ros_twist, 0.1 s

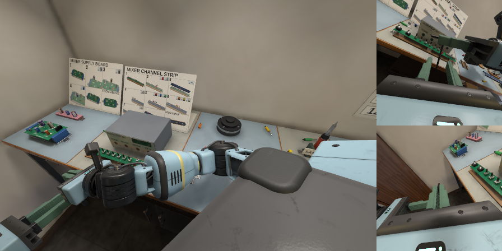R 546 58 156, 81 48 -32, 42 -87 -25, 4. L 507 99 121, 44 -87 -22, -82 -49 30, 35. Base. Head -40 40. Camera 153 -54 534, 59 -49 -64, -64 -76 0

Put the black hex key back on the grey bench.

right_twist: {linear: {x: 0.000, y: 0.000, z: 0.000}, angular: {x: 0.00, y: 0.00, z: 0.00}}
right_gripper: {position: 0.000}
left_twist: {linear: {x: 0.032, y: -0.063, z: -0.015}, angular: {x: 0.00, y: -0.09, z: -0.06}}
left_gripper: {position: 0.022}
cmd_vel: {linear: {x: 0.000, y: 0.000}, angular: {z: 0.00}}
head: {pan: 0.00, tilt: 0.00}
